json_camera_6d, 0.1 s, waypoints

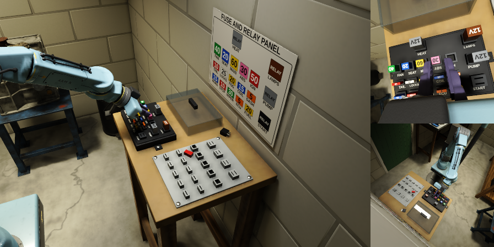R -143 -48 978, 64 39 66, 38 58 -71, 19. Base. Camera 1509, 0 -78 -63
{"arm": {"position": [-0.143, -0.048, 0.978], "rotation": [0.666, -0.711, -0.224, 0.384, 0.585, -0.715], "gripper": 0.019}, "base": [0.000, 0.000, 0.000]}

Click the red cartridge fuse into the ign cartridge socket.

{"arm": {"position": [-0.084, -0.027, 0.929], "rotation": [0.897, -0.322, -0.302, 0.011, 0.699, -0.715], "gripper": 0.019}, "base": [0.001, 0.000, 0.000]}
